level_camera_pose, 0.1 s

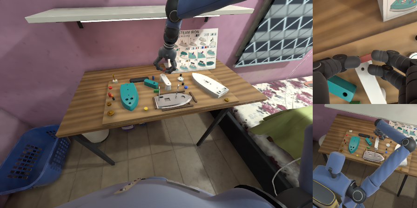R 53 395 673, -9 97 21, 98 13 -15, 15, tips 0 -20 158, 15 21 160, -15 16 158. Base. Head 3 48. Camera 479, 0 75 67, 100 0 0
R513599418491597521598513485015t500500500i500500500m500500500 B500500500 E500500

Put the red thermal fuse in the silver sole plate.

R513596412492598516584516448001t500504498i500495498
